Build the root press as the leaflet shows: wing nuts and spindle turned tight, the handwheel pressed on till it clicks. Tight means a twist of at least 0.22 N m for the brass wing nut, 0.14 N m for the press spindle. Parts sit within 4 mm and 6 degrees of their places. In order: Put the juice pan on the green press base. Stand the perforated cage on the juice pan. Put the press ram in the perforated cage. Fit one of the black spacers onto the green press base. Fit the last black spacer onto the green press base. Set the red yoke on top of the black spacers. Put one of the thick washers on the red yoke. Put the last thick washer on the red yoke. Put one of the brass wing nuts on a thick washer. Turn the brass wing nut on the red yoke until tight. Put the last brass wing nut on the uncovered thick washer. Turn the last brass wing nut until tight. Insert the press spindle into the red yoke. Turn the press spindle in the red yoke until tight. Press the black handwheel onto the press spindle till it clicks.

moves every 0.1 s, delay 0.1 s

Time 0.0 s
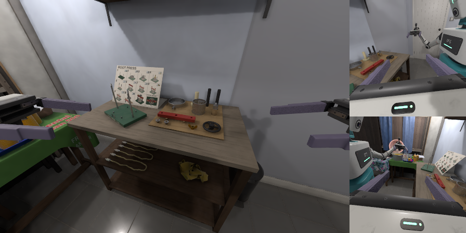C531 R569541305403518518520507598128e623585244 L440539309598516509510491401128e376575245 E497531

hold
R500498500 L500498500
R500494500e500494500 L500493500e500494500
R500488500e500487500 L500487500e500487499
R500482500e500482500 L500482500e500482500
R500477500e501478501 L500478500e500479501
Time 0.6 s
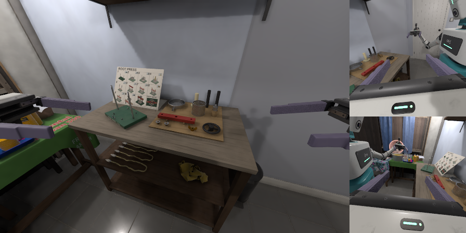C531 R569540305403518518520507598128e623585245 L440538309598516509510491401128e375575245 E497531

R500474500e502476502 L500475500e500477502
R500477500e501478501 L500477500e500479501
R500480500e500480500 L500480500e500480500
R500481500e500481500 L500481500e500480500
R500482500e499482499 L500482500e500481499
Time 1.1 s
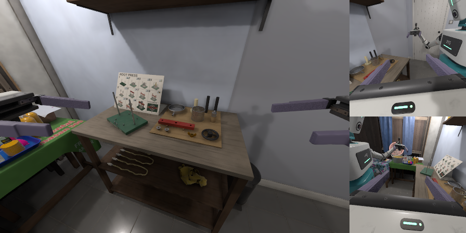C531 R569539305403518518520507598128e623585245 L440537309598516508510491401128e375575246 E497531

R500481500e499481499 L500481500e500481499
R500481500e500480500 L500480500e500480500
R500481500e500481500 L500480500e500480500
R500481500e500481500 L500481500e500481500
R500480500e500481500 L500481500e500481500
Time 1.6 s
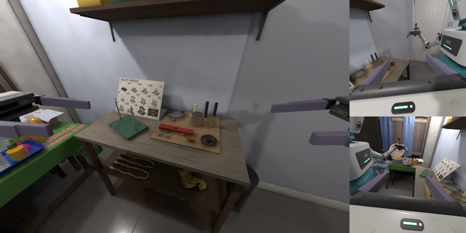C531 R569539305403518518520507598128e623584245 L440537309598516509510491401128e375574245 E497531

R500480500e500481500 L500481500e500481500
R500481500e500481500 L500481500e500481500
R500482500e500482500 L500482500e500481500
R500485500e499484499 L500484500e500483499
R500490500e497487498 L500489500e501486497
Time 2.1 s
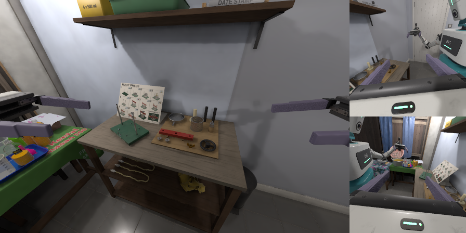C531 R569540305403518518520507598128e623585245 L440538309598516509510491401128e375575245 E497531

hold
R500499500
hold
hold
hold
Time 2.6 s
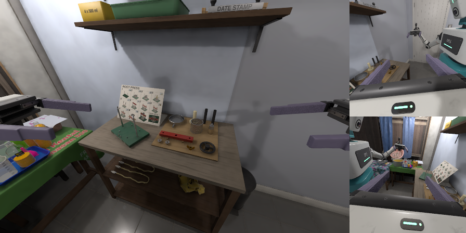C531 R569541305403518518520507598128e623585245 L440539309598516509510491401128e376575245 E497531

B501500499
B505500493
B512500481
L501500502 B521499466
R501501501 B530499454
R502501501 B537498444
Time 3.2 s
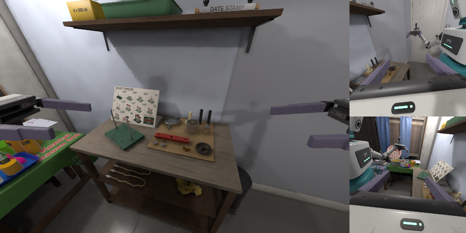C531 R569541305403518518520506598128e623585244 L440539310598516509510491401128e376575250 E497531

B542498436
L501500501 B545497430
B546497428
B545497429
B543497432
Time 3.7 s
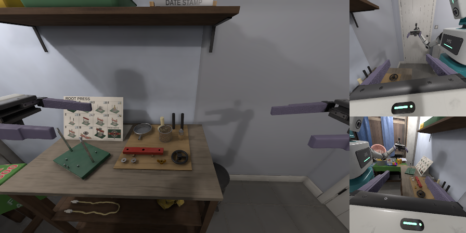C531 R569541304403518518520507598128e623585244 L440539310598516508510491401128e376575245 E497531

B540497438
B534498446
B527499457
B519499470
R499499499 L499499498 B510500484
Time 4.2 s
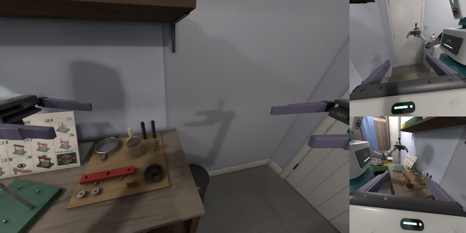C532 R569541304403518518520507598128e623585244 L440539310598516508510491401128e376575245 E497531

B503500491
B500500483
B499500466
B500500452
B500500450
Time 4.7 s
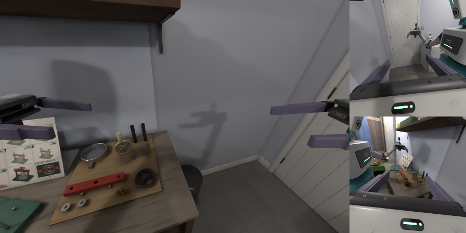C531 R569541305403518518520507598128e624585242 L440539310598516509510491401128e377575248 E497531

B500500459
B500500476
hold
L498500500
R499500500
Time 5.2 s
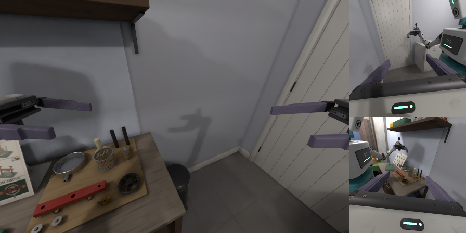C531 R569541305403518518520507598128e623585244 L440539310598516508510491401128e375575245 E497531

hold
L501500500
hold
hold
E502500
E518504
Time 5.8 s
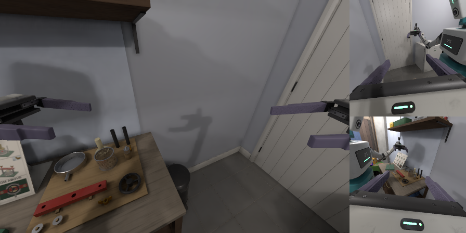C531 R569541304403518518520507598128e623585244 L440539310598516509510491401128e376575245 E497531

E547510
E581518
E608524
E622527
E619526
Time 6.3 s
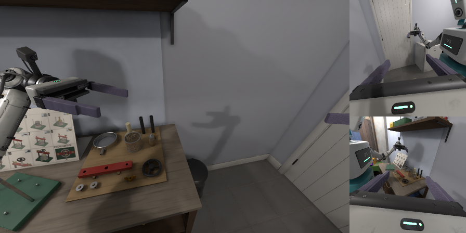C536 R592539276416518551553507585128e622583201 L474537326595516473475491404128e391573288 E518536

E599521
E566514
hold
hold
hold
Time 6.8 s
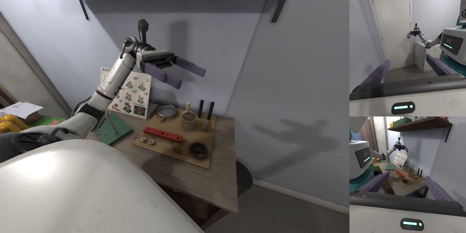C541 R605536234445518581583507555128e601581154 L518535329576516436437491423128e427571329 E543541

hold
hold
hold
L497507507500497501460
L495516515499493503460
L492527524498487505460
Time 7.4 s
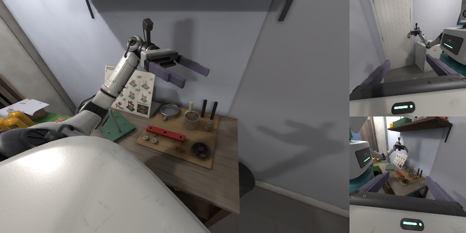C541 R605536234445518582584507555128e600581153 L518537331577517438439490421128e424571328 E543541

L489535532498482507500
L487539535497477509500
L487539537497474511460
L488538536497474512460e477508476
L488537534496474511460
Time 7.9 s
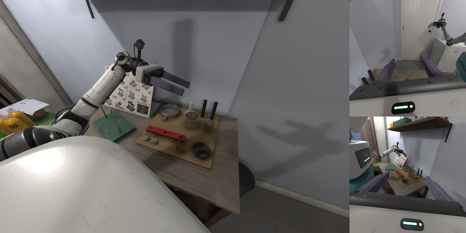C541 R605536234445518582583507555128e600581153 L512557350592528472478478405088e408575315 E543541

L488535533496473511460
L487534532497473511460
L486532531497473511471
L485532532497473511500
L485532532496473512500
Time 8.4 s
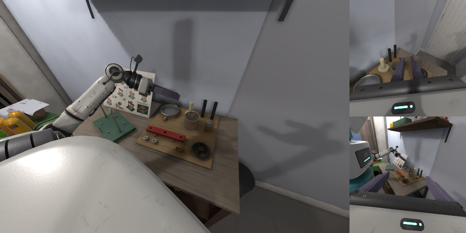C541 R605536234445518582583507555128e600581153 L505576368587547517532473409020e400576305 E543541

L484532531496473512500
L483531531497473511500
L482531531497472511500
L481532531496472511500e505486517
L480533532497473510500e511485522
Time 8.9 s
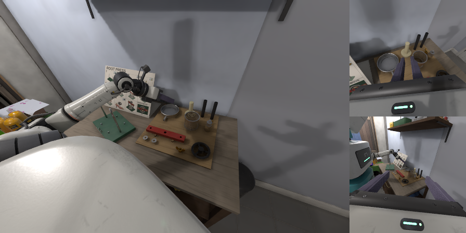C541 R605536234445518582584507555128e600581153 L496593385556565551578480440020e399568310 E543541

L478534533497474510500e516487525
L477534533497474510500e524502523
L477534533497476509500
L479535531497479509500
L485530524498484507500
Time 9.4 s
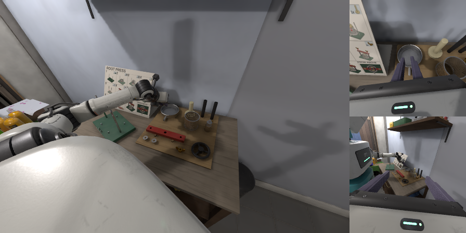C541 R605536234445518582584507555128e600581153 L482614405511576564599496488020e413572321 E543541

L490521516499490504500
L494512508499495502500
hold
hold
hold
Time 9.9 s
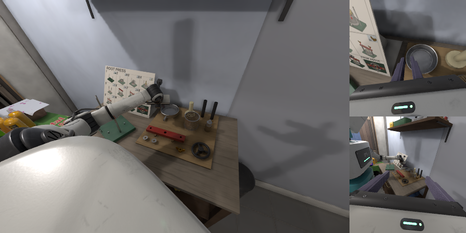C541 R605537234445518582584507555128e600581153 L480620410501577564600500498020e419576322 E543541

L497507504501499500500
L495514508
L496519508
L497520508
L499518507
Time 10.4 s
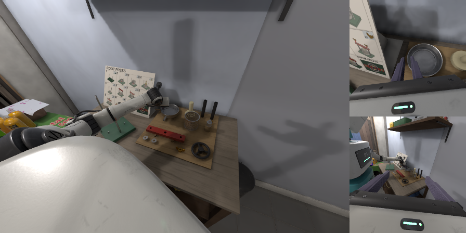C541 R605536234445518582584507555128e600581153 L478628413501576564600500499020e420579321 E543541

L500514505
L500508503
L500503501
hold
L500500500500500500480
hold
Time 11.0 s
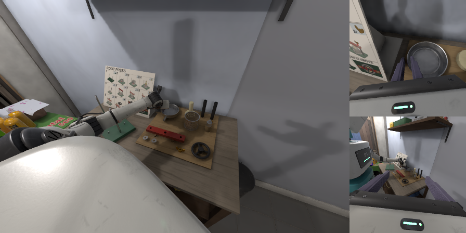C541 R605537234445518582584507555128e600581153 L478632415501576565600500499020e421580321 E543541

hold
hold
hold
hold
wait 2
L500489500
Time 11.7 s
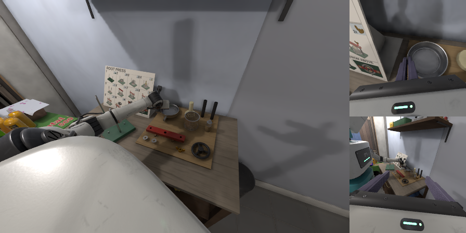C541 R605536234445518582584507555128e600581153 L478631415500577564600501499005e421580321 E543541

L499477499
L496462495
L491453488500502499500
L485450481500504499500
L481451477500504500500
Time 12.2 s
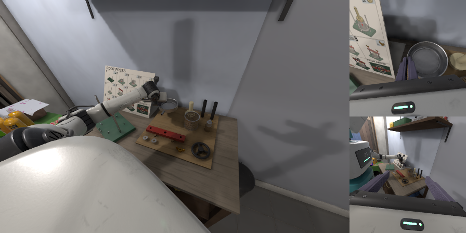C541 R605536234445518582583507555128e600581153 L474612410503576565600500495005e412569322 E543541

L482455477500504500500e468459492
L485460479500504500500e477476489
L486463481500504500500e485500486
L480462481500505500500
L473460481500505500500
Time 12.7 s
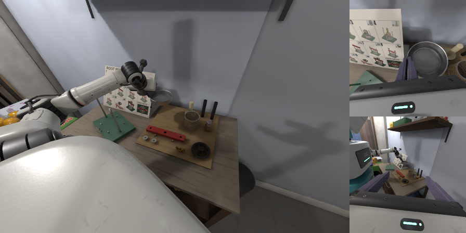C541 R605536234445518582583507555128e600581153 L464589398509576564599501486005e400562315 E543541

L465461482500505500500
L458464484500506500500
L451470488500506500500
L446476491500506500500
L443483493500506500500
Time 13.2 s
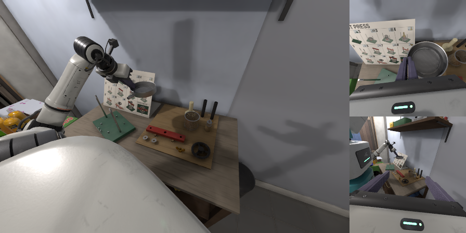C541 R605536234445518582583507555128e600581153 L440571390517576562596501473005e398573306 E543541

L442489492500506500500e495507486
L441495491500505500500e488501480
L440501489499505500500e484497477
L441507488500505500500e485498475
L443511487500504500500e486497474
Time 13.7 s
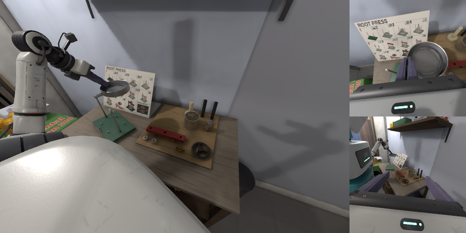C541 R605536234445518582583507555128e600581153 L409570385524577560592501462005e392574295 E543541

L443516487500502500500e489499476
L446521487500502500500
L454531488
L462542490
L477551493
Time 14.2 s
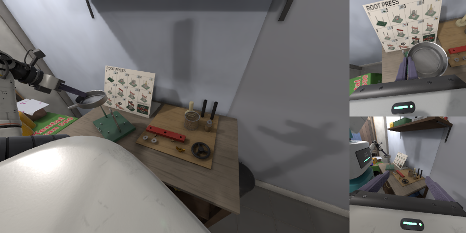C541 R605536234445518582583507555128e600581153 L381585379526577559591501458005e390577284 E543541

L492556496
L503555498
L509550499e515523488
L510538500e514519493
L508527500
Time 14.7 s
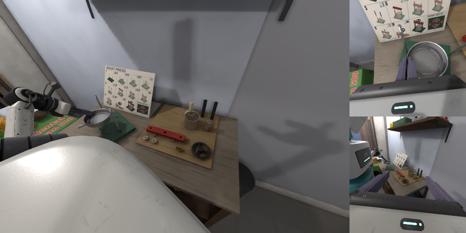C541 R605536234445518582584507555128e600581153 L382614378526577559591501459005e396589276 E543541

L505514500
hold
hold
hold
hold
L506501507
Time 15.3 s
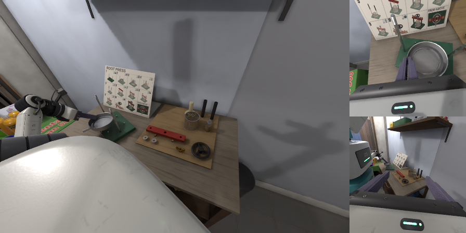C541 R605536234445518582584507555128e600581153 L383617379526577559591501459005e397591276 E543541

L512504514
L515506517
L515507516500499499500
L511509511
L505511506
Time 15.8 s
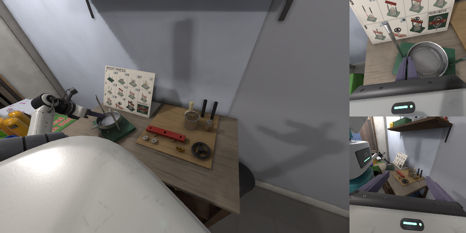C541 R605536234445518582584507555128e600581153 L390621386525577559592501460005e399592280 E543541

L502511502
L501511500
L500512499
L500511499
L500506499
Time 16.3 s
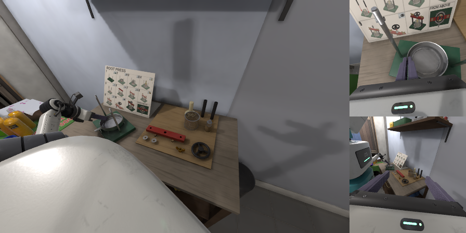C541 R605536234445518582584507555128e600581153 L391628387525577559591501460005e401593279 E543541

hold
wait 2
L500500500500500500510
L500500500500500500509
hold
hold
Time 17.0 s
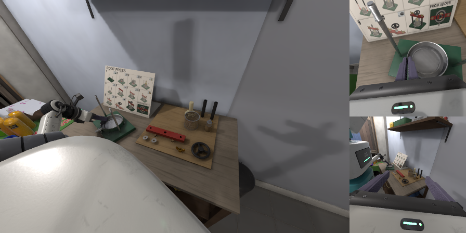C541 R605536234445518582584507555128e600581153 L391628387525577559591501460014e401594279 E543541

hold
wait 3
L499489497e500499500
L497477493e496496499
L498464490e491492498
L499452489499500500540e488488501
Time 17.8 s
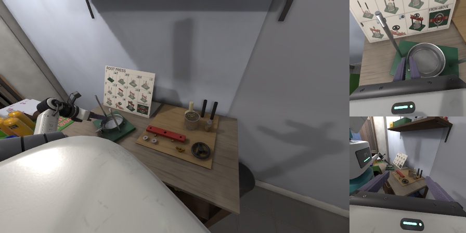C541 R605536234445518582584507555128e600581153 L390618384525576559592501460014e399592278 E543541

L502444491500500500540e487484506
L507441493500501500540e488482510
L514442494500501500540
L522446495500500500540
L536457495500503499540
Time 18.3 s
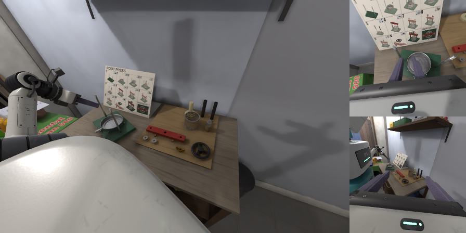C541 R605536234445518582584507555128e600581153 L396587380525577559591501460054e393583284 E543541

L549469496500505499540e495489509
L558483496500507499540e495491503
L562493496501509499540e499496504
L563498497501510498537e502499508
L564500498501511498500
